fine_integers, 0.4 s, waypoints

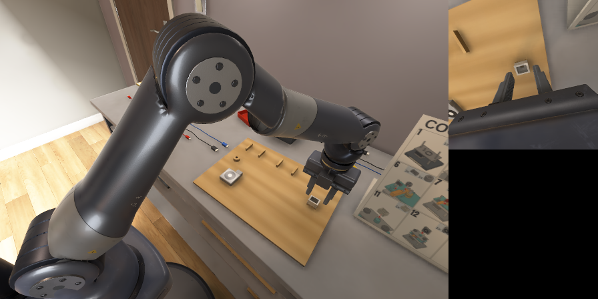R 518 -310 57, 0 1 -100, -8 -100 -1, 38. Base. Camera 99 -297 522, 60 44 -67, 59 -81 0
51797,-31029,5720,-31316,1314,-60,3769,0,0,0

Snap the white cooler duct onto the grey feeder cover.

51881,-30802,2893,-31331,1304,-71,3769,5,-7,1
